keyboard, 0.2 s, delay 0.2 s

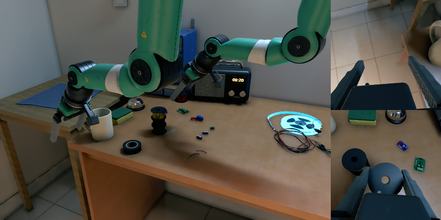R 38 365 915, -46 79 40, 64 -1 77, 55. L -314 402 724, -44 84 32, 60 0 80, 80. Base. Camera 500, -1 42 91, 100 3 0

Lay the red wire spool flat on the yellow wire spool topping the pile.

R> a16 f1 s5 q1 x10
